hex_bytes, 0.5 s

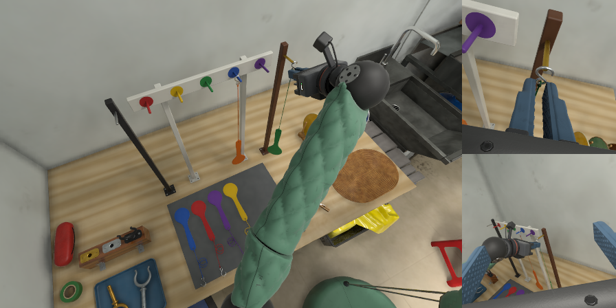R 583 140 387, -91 7 40, 40 3 92, 110. L 156 415 489, -36 50 79, 91 0 42, 10. Camera 902, -3 86 51, 100 3 0

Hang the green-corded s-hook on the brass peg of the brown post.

8007FF8018008008000008638008FD800800800FFF
